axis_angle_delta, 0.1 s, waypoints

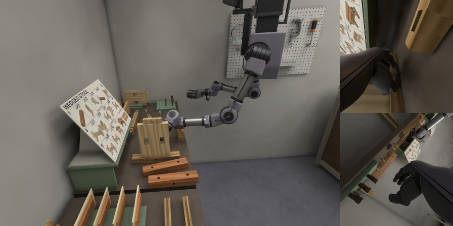R 513 -172 922, 100 -6 5, 6 100 -4, 36, tips 15 21 124, 23 73 126, 5 73 125, -13 73 122, -33 73 109. L 520 551 822, -21 61 -77, -85 -50 -17, 0, tips 15 -35 108, 22 -54 109, 5 -44 67, -12 -41 59, -27 -39 54. Base. Camera 141 1292 1416, 33 -85 -40, -94 -33 -5

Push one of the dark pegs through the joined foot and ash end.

right position: 0.0 0.0 0.0; rotation: -0.37 -0.93 -0.06 0.4; gripper: 3.6; thumb: 0.0 0.0 0.0; index: 0.0 0.0 0.0; middle: 0.0 0.0 0.0; ring: 0.0 0.0 0.0; little: 0.0 0.0 0.0
left position: 0.0 0.0 0.0; rotation: 0.54 0.84 -0.01 0.5; gripper: 0.0; thumb: 0.1 -0.2 -0.1; index: 0.0 0.2 -0.1; ring: 0.0 0.0 0.0; little: 0.0 0.0 -0.1
base: 0.0 0.0 0.0
